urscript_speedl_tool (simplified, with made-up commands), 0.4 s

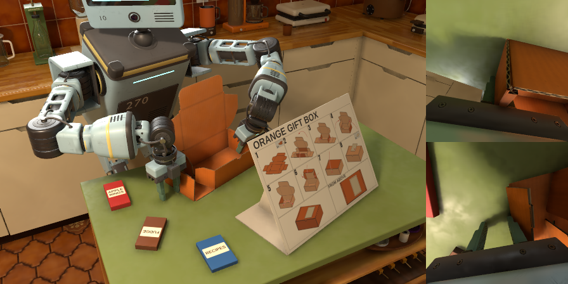R -148 747 962, 1 100 2, 73 -3 69, 44. L 82 743 1194, -30 90 32, -73 0 -68, 10. Base. Camera 762, -1 51 86, 100 2 0

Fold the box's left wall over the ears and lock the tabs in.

right: speedl(in_tool([0.000, 0.001, 0.001, 0.01, 0.01, 0.00]), a=5)
right: rq_move(150)
left: speedl(in_tool([0.000, 0.000, 0.000, 0.00, 0.00, 0.00]), a=5)
left: rq_move(236)
set_base([0.000, 0.000, 0.000])
